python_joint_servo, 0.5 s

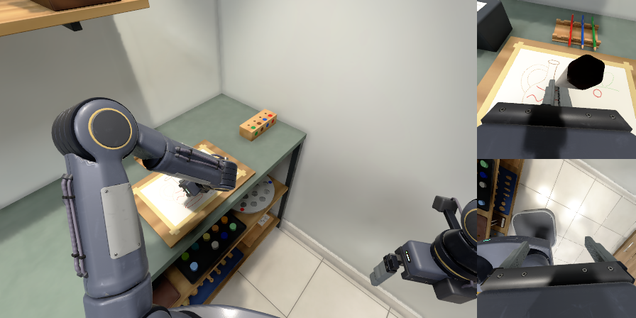R joints -16 -21 -8 126 -23 80 13, 240 -271 165, 0 0 -100, 0 -100 0, 110. L joints -2 39 12 112 -89 75 140, 484 293 40, 29 72 -63, 92 -38 0, 6. Torso joints 450. Base. Camera 51 16 627, 69 14 -71, 20 -98 0
right.servo_j([-0.276, -0.373, -0.144, 2.192, -0.406, 1.389, 0.231])
right.gripper.move(0.110)
left.servo_j([-0.038, 0.676, 0.201, 1.953, -1.557, 1.313, 2.444])
left.gripper.move(0.006)
torso.move(0.450)
base.move(0.000, 0.000, 0.000)

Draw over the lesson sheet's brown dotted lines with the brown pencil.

right.servo_j([-0.276, -0.373, -0.144, 2.191, -0.406, 1.390, 0.231])
left.servo_j([-0.057, 0.699, 0.212, 1.925, -1.538, 1.319, 2.440])
left.gripper.move(0.000)
